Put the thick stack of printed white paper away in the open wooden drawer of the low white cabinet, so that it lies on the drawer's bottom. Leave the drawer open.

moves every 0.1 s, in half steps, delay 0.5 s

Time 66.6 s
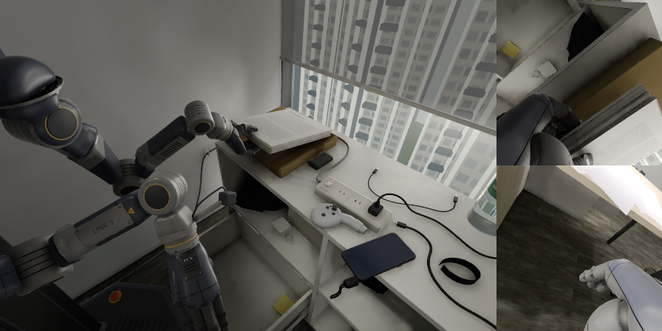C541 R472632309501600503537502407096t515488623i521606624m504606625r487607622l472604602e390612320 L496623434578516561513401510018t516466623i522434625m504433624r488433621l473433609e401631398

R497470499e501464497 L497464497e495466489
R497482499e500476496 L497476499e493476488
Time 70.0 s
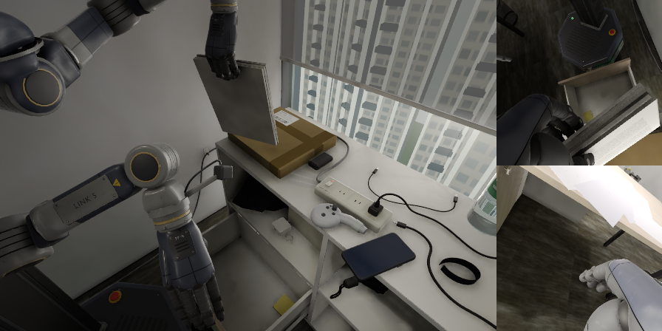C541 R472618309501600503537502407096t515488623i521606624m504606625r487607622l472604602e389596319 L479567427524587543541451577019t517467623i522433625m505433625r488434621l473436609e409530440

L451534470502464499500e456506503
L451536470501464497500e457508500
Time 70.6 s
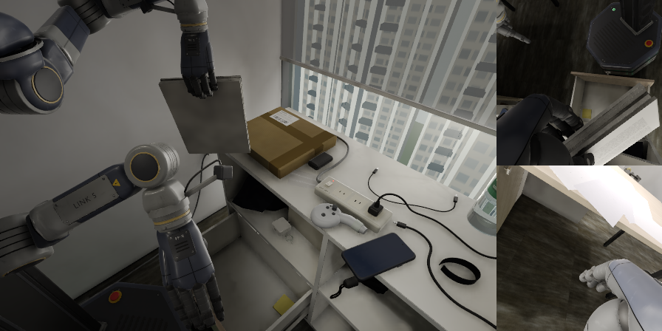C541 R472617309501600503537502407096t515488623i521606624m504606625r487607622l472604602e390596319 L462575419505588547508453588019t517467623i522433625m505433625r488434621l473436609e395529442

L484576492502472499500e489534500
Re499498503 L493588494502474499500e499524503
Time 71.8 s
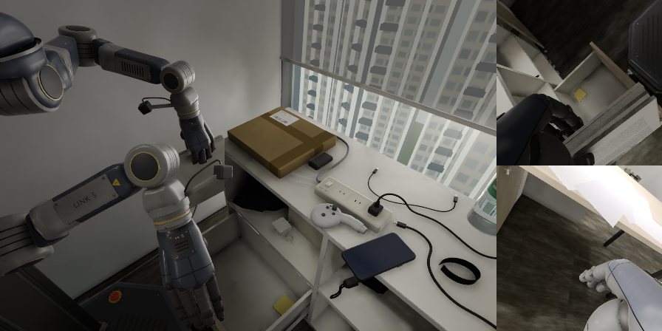C541 R472618309501600503537502407096t515488623i521606624m504606625r487607622l472604602e389596319 L449629413475589539450454574019t517467623i522433625m505433625r488434621l473436609e383554443

hold
hold
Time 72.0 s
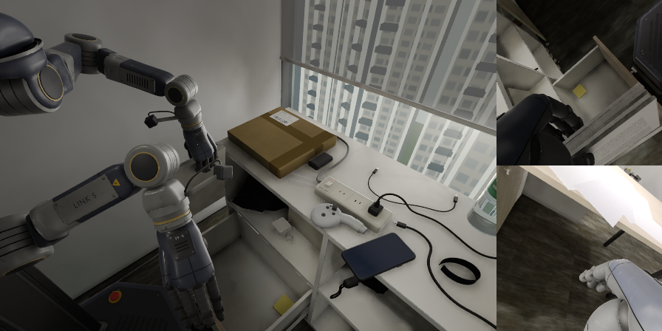C541 R472617309501600503537502407096t515488623i521606624m504606625r487607622l472604602e389596319 L450636413473589537446454571019t517467623i522433625m505433625r488434621l473436609e383558442

R497502499 L497496497
R497510499e500508500 L497502497e509508501
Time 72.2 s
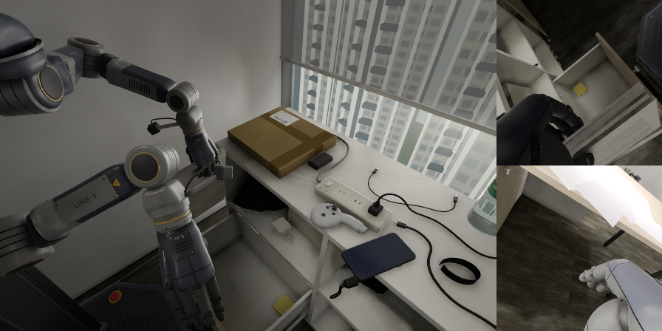C541 R472618309501600503537502407096t515488623i521606624m504606625r487607622l472604602e389596319 L450639413473589537445455570019t516466623i522433625m505433625r488433622l473437609e383558442

R497518497e500518500 L498510496e510516503
R497524497e500526500 L499516498e512524502
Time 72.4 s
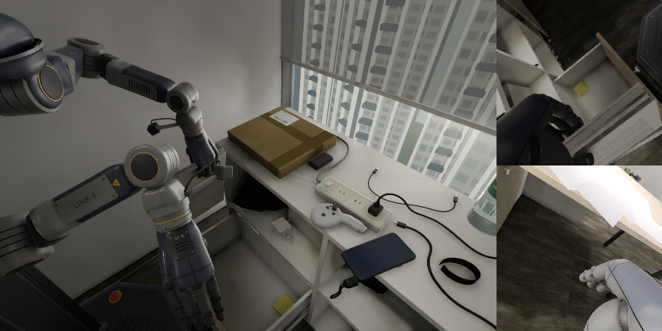C541 R472617309501600503537502407096t515488623i521606624m504606625r487607622l472604602e389596319 L450638413473589537445454570019t517467623i522433625m505433625r488434622l473437609e383558442

R497530499e501532502 L499522498e510530503
R497536499e503538501 L498530496501500502500e509536501
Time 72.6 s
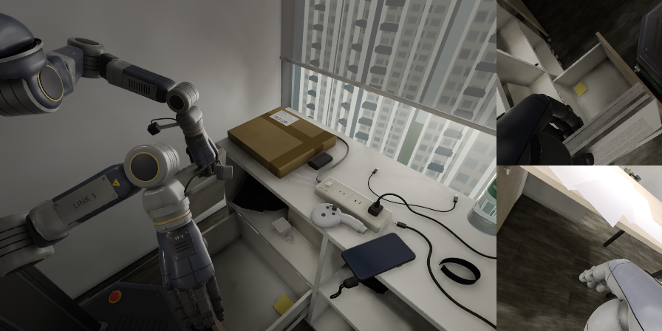C541 R472617309501600503537502407096t515488623i521606624m504606625r487607622l472604602e389596319 L450638413473589537445454570019t517467623i522433625m505433625r488434622l473437609e383558442

R497542499e502542499 L498536496502500504500e509540501
R498550496e498544496 L498542496e509544501
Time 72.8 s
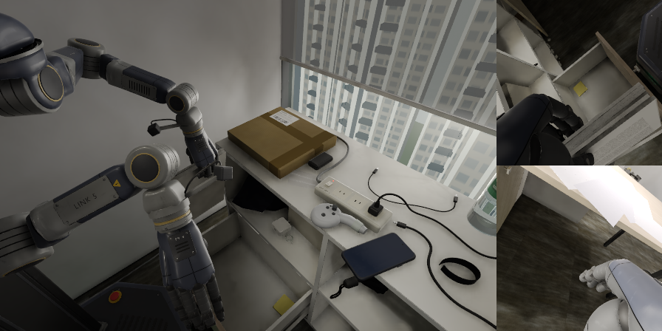C541 R472619309501600503537502407096t515488623i521606624m504606625r487607622l472604602e389598319 L449640413473589537445454570019t517467623i522433625m505433625r488434622l473437609e383560442

R498548496e499542498 L499540498e507542501
R497542499e500540500 L499536498e505538502
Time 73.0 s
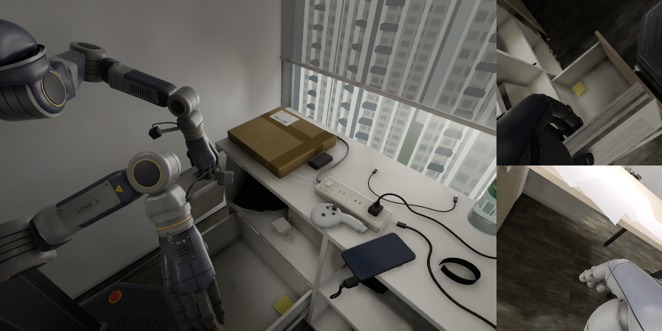C541 R472622309501600503537502407096t515488623i521606624m504606625r487607622l472604602e389601319 L450643413473589537445454570019t517467623i522433625m505433625r488434622l473437609e383564442

R497538499e500540500 L499532498e505536502
R497540499e500540500 L498532496e505536502
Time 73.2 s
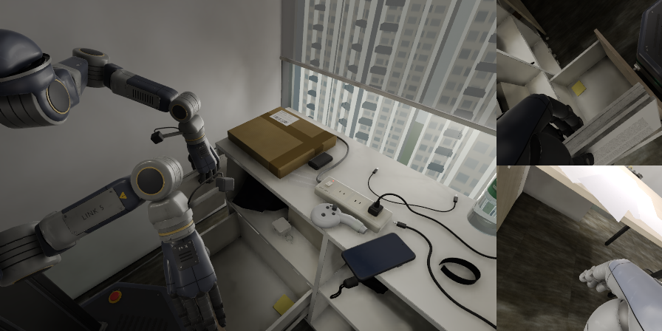C541 R472627309501600503537502407096t515488623i521606624m504606625r487607622l472604602e389606319 L450648413472589537445454570019t517466623i522433625m505433625r488434622l473437609e384569442

R497536497e501538502 L498530496e505536502
R497538497e501540502 L498530496502500504500l501501500e505536502
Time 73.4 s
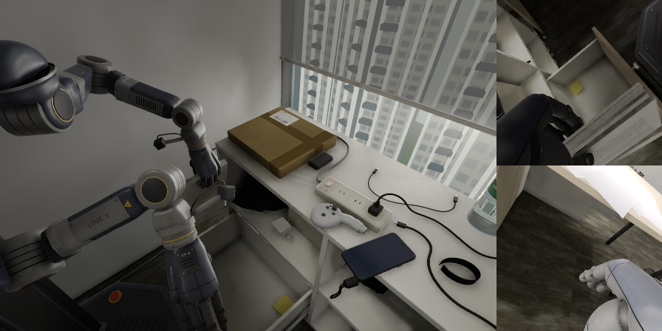C541 R472633309501600503537502407096t515488623i521606624m504606625r487607622l472604602e389611318 L449653413472589537446454570019t517466623i522433625m505433625r488434622l473437609e384574442

R499540498e503540501 L499532498e504538500
R499540498e502540499 L499532498e503536501
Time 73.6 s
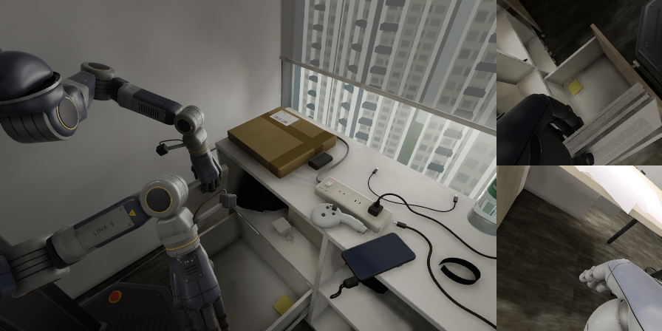C541 R472636309501600503537502407096t515488623i521606624m504606625r487607622l472604602e389613318 L450657413472589537445454570019t517467623i522433625m505433625r488434622l473437609e384576442

R497536499e501538502 L499530498e503534501
R497538499e500540500 L498532496e503536501
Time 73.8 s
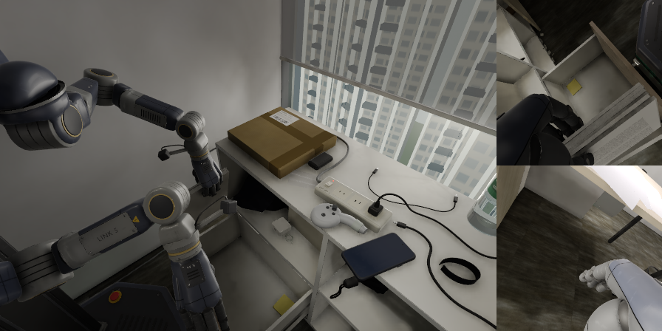C541 R472641309501600503537502407096t515488623i521606624m504606625r487607622l472604602e389618318 L450661413472589537445454570019t517467623i522433625m505433625r488434622l473437609e384581442

R497536499e501538502 L498530496e503534501
R498538496e501538502 L499532498e503534501
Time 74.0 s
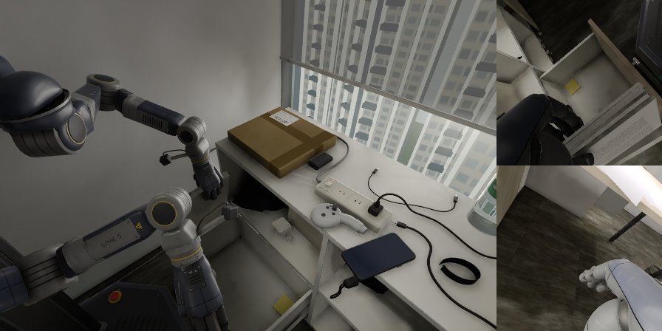C541 R472646309501600503537502407096t515488623i521606624m504606625r487607622l472604602e389624318 L449667413471588537446453570019t517467623i522433625m505433625r488434622l473437609e384587442

R499540498e500540500 L499532498e503534501
R497538499e500540500 L499532498e503534501
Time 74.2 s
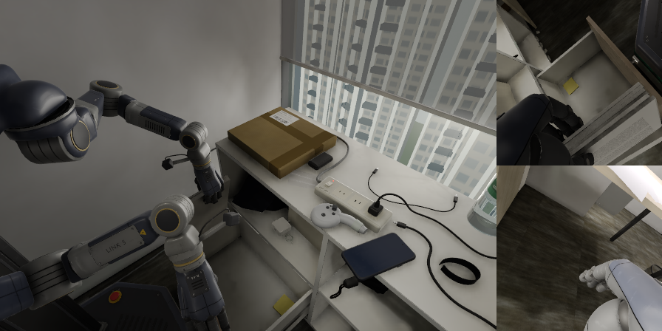C541 R472651309501600503537502407096t515488623i521606624m504606625r487607622l472604602e389629318 L449671413471588537446453570019t517467623i522433625m505433625r488434622l474437609e384592442

R497536499e501538502 L501530497e503534501
R497536499e501538502 L499530498e503534501
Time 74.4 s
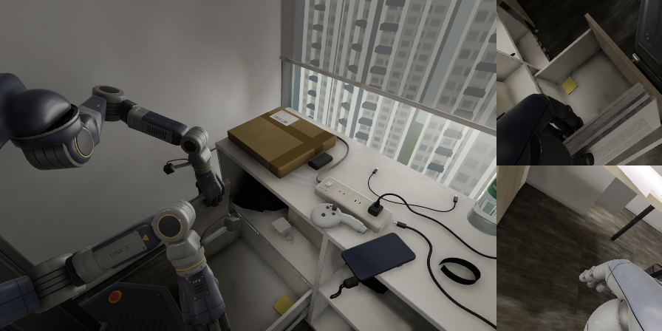C541 R472654309501600503537502407096t515488623i521606624m504606625r487607622l472604602e389631318 L449675413471588537446453570019t517467623i522433625m505433625r488434622l474437609e384594442

R499538498e501538502 L498530496e503534501
R499536498e501538502 L498530496e503534501
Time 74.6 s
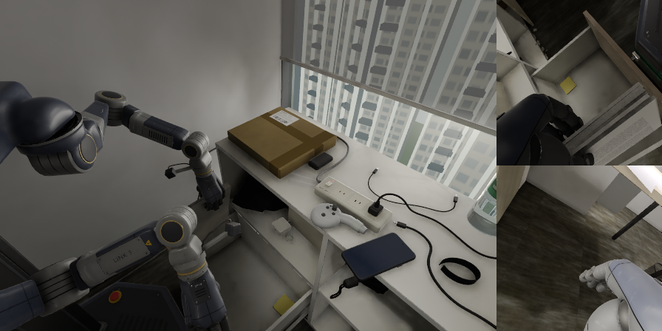C541 R472659309501600503537502407096t515488623i521606624m504606625r487607622l472604602e389637318 L449680413471588537446453570019t517467623i522433625m505433625r488434622l474437609e384600442

R497538499e500540500 L501532497e503534501
R497538499e500540500 L501530497e503534501
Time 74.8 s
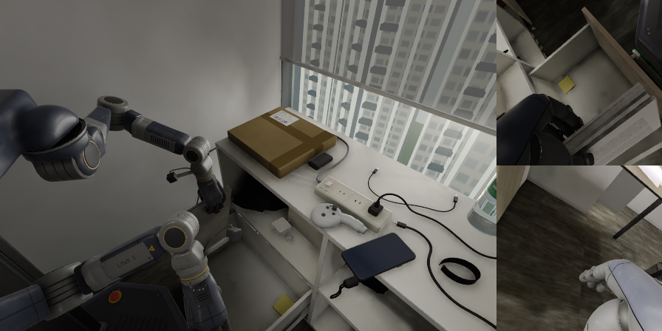C541 R472664309501600503537502407096t515488623i521606624m504606625r487607622l472604602e389642318 L449684413471588537446453570019t517467623i522433625m505433625r488434622l474437609e384605442

R499540498e500540500 L499532498e503534501
R499536498e501538502 L499530498e503534501
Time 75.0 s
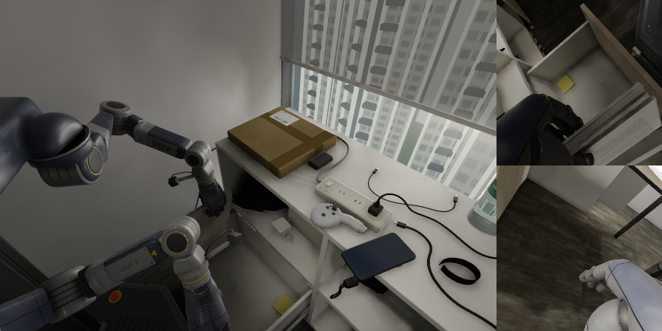C541 R472668309501600503537502407096t515488623i521606624m504606625r487607622l472604602e389646318 L449689413471588537446453570019t517467623i522433625m505433625r488434622l474437609e384609442

R497536497e501538502 L499530498e503534501
R497536499e500540500 L499530498e503534501
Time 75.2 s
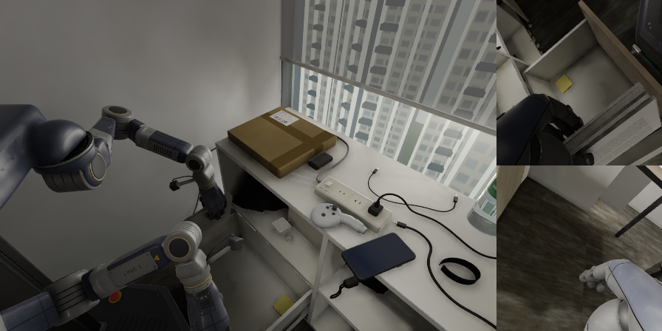C541 R472672309501600503537502407096t515488623i521606624m504606625r487607622l472604602e389650318 L449693413471588537446453570019t517467623i522433625m505433625r488434622l474437609e384613442

R499540498e500540500 L499532498e503536501
R499538498e501538502 L499530498e503534501
